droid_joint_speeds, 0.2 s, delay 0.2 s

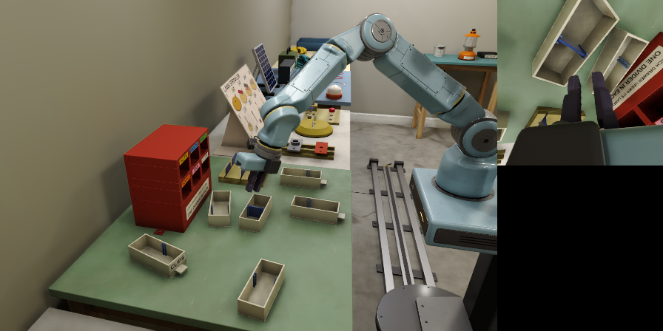R joints -2 48 38 88 -54 43 -93, 631 279 82, 27 19 -95, 62 72 32, 14. Torso joints 504. Base. Camera 449 1073 552, 22 -87 -45, -97 -24 -1

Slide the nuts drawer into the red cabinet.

[0.32, 0.28, 0.18, -0.16, 0.78, 0.09, 0.71, 0.80, 0.000, 0.000, 0.000, 0.00]
